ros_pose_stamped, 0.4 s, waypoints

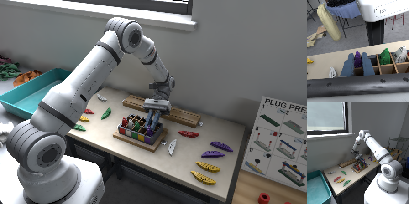R 412 -192 88, -90 4 -43, 12 98 -16, 17. Base. Camera -243 -420 688, 78 25 -57, 31 -95 0
pose: {position: {x: 0.4117, y: -0.1922, z: 0.0880}, orientation: {x: -0.096, y: -0.839, z: 0.036, w: 0.534}}
gripper: {position: 0.0168}
base: {forward: 0.0000, left: 0.0000, turn_left: 0.000}

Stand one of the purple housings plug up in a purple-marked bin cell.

pose: {position: {x: 0.4122, y: -0.1924, z: 0.0848}, orientation: {x: -0.096, y: -0.839, z: 0.036, w: 0.534}}
gripper: {position: 0.0102}
base: {forward: 0.0001, left: 0.0000, turn_left: 0.000}
